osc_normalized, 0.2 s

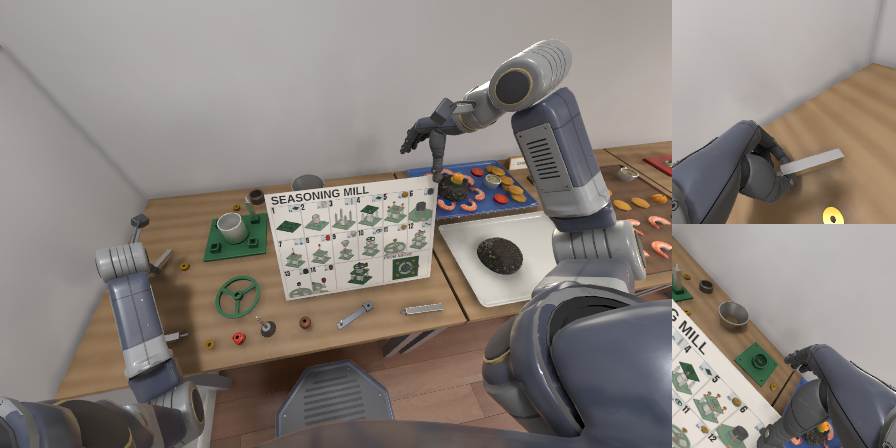R 503 -278 301, 0 0 -100, 97 25 0, 96, tips 15 -12 123, 21 106 124, 4 106 125, -13 107 122, -28 104 102. L 477 459 41, 30 -5 -95, -15 -99 0, 5, tips 15 -32 125, 16 -59 126, 6 -44 70, -10 -41 62, -21 -39 56. Base. Camera 107 -13 622, 61 -10 -79, -17 -99 0

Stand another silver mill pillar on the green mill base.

[0.000, 0.000, 0.000, 0.000, 0.000, 0.000, -1.00, 0.000, 0.000, 0.000, 0.000, 0.000, 0.000, 0.000, 0.000, 0.000, 0.000, 0.000, 0.000, 0.000, 0.000, 0.000, 0.076, -0.015, 0.119, -0.016, -0.096, 0.001, 1.00, 0.000, 0.000, 0.000, 0.000, 0.000, 0.000, 0.000, 0.000, 0.000, 0.000, 0.000, 0.000, 0.000, 0.000, 0.000, 0.000, 0.000, 0.000]
